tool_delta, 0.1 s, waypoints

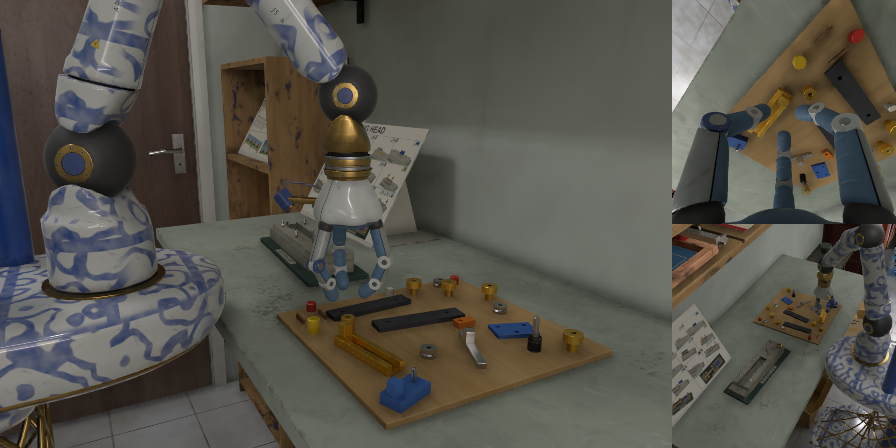R 13 257 687, -1 100 0, 74 1 68, 32, tips 0 -26 147, 20 12 146, -20 12 146. Base. Camera 351, 0 24 97, 100 1 0

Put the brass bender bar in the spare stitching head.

R501499508500500505486t500503500i500500501m500500501 B500500500
